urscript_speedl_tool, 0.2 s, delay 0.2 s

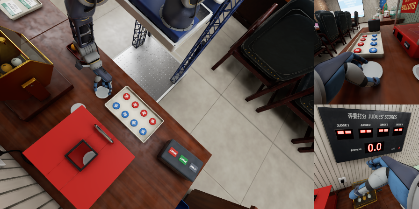R -240 242 460, 5 59 -81, -98 -12 -15, 81, tips 13 -10 103, 18 89 104, 3 90 105, -11 90 102. L -81 805 319, -12 76 -63, -98 0 19, 33, tips 15 -9 105, 13 -73 105, 6 -37 59, -8 -34 52. Camera 1616, 22 92 31, 97 -23 0

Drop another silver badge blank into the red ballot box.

speedl(in_tool([0.000, 0.000, 0.000, 0.00, 0.00, 0.00]), a=5) # right
rq_move(0) # right
set_thumb([0.000, 0.000, 0.000]) # right
set_index([0.000, 0.000, 0.000]) # right
set_middle([0.000, 0.000, 0.000]) # right
set_ring([0.000, 0.000, 0.000]) # right
speedl(in_tool([0.123, 0.022, -0.114, -0.09, 0.00, 0.10]), a=5) # left
rq_move(196) # left
set_thumb([0.000, 0.000, 0.000]) # left
set_index([0.000, 0.000, 0.000]) # left
set_middle([0.000, 0.000, -0.008]) # left
set_ring([0.000, 0.000, -0.005]) # left
